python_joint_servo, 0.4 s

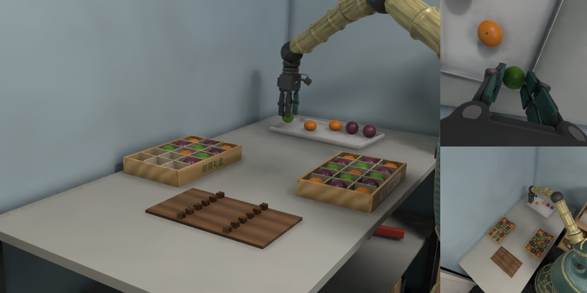R joints 125 27 -13 63 -5 -58 -17, 846 -664 866, 0 0 -100, 17 99 0, 41. Torso joints 542. Base. Camera 51 1333 1321, 46 -84 -28, -87 -49 3
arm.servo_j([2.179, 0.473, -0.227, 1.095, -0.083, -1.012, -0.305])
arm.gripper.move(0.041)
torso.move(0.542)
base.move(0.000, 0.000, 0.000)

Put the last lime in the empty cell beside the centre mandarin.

arm.servo_j([2.253, 0.380, -0.224, 1.181, -0.074, -1.019, -0.237])
arm.gripper.move(0.037)
